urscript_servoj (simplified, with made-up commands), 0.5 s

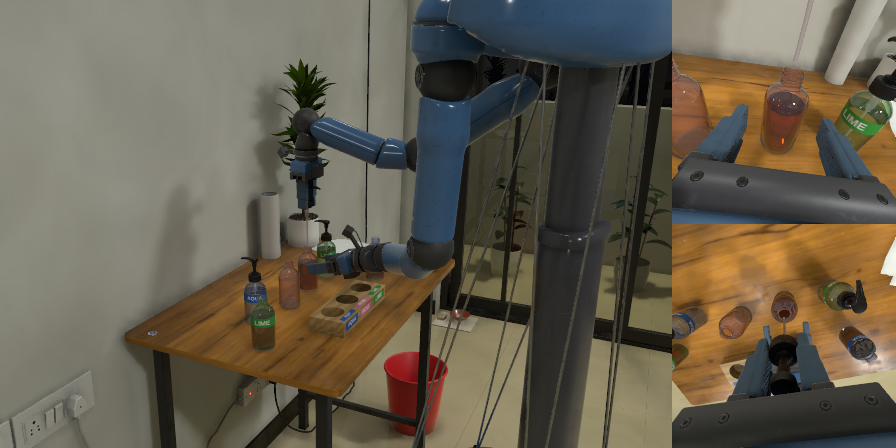R joints -28 45 65 0 -110 -165, 604 63 1008, 0 0 -100, 22 -98 0, 30. L joints -35 -1 74 -83 -42 -84, 558 56 836, 95 14 -29, 14 -99 0, 78. Torso joints 727. Base. Camera -629 1340 1500, 63 -72 -30, -75 -66 1
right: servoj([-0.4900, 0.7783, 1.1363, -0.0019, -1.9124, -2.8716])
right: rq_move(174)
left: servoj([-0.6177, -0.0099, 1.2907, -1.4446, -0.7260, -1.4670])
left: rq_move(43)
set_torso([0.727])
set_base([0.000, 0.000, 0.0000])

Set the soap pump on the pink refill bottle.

right: servoj([-0.4895, 0.7656, 1.0802, -0.0019, -1.8434, -2.8720])
right: rq_move(255)
left: servoj([-0.5107, 0.1475, 1.0397, -1.5878, -0.6189, -1.3281])
set_base([0.000, 0.000, -0.0003])
